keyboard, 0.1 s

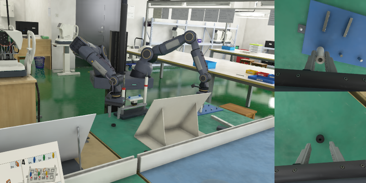R -99 569 1490, 0 100 0, -96 0 26, 46. L 519 585 1842, 0 100 0, 71 0 70, 21. Base. Camera 1389, 2 26 96, 100 -7 0

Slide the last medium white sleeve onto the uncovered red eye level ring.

L> a5 r17 s1 x21
